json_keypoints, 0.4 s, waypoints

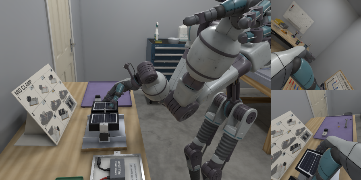R 699 -52 140, 69 15 -70, -5 -97 -25, 108, tips 22 -7 153, 30 122 155, 6 122 155. L 637 527 579, 97 7 -24, 7 -100 -1, 119, tips 21 14 152, 30 -130 154, 6 -130 154. Base. Camera 941 859 612, -36 -85 -39, -93 38 3
{"right": {"points": [616.1, -69.2, 224.2, 702.8, 10.3, 155.7, 696.1, -113.8, 123.5], "thumb": [21.6, -6.7, 153.2], "index": [29.8, 122.0, 154.7], "middle": [5.8, 122.2, 154.6]}, "left": {"points": [520.3, 518.3, 606.9, 641.4, 457.3, 577.7, 631.9, 595.9, 579.6], "thumb": [21.5, 13.6, 151.9], "index": [29.9, -129.6, 153.6], "middle": [5.8, -130.1, 154.5]}, "base": [0.0, 0.0, 0.000]}

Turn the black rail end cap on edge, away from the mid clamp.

{"right": {"points": [611.5, -84.2, 244.5, 698.2, -4.8, 176.0, 691.4, -128.6, 143.8], "thumb": [21.7, -6.8, 153.2], "index": [29.8, 122.3, 154.8], "middle": [5.8, 121.9, 154.7]}, "left": {"thumb": [21.3, 13.5, 151.9], "index": [29.9, -129.5, 153.6], "middle": [5.8, -130.0, 154.5]}, "base": [0.0, -0.1, 0.000]}
